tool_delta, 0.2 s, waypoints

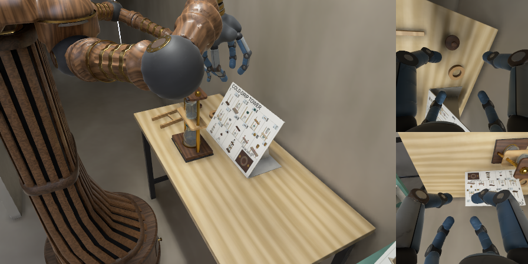R 100 380 888, 27 96 6, 38 -16 91, 62, tips 0 -41 178, 41 0 178, 0 41 179, -40 1 179. L -5 731 1524, 36 91 17, 3 -20 98, 120, tips 0 70 178, 69 0 178, 0 -69 178, -69 1 179. Base. Camera 1642, 0 58 82, 100 0 0

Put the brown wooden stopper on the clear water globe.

R500500500500500500501t500500500i500500500m500500500r500500500 L516515545501506511501t500501500i501500500m500500500r500500500 B500500500
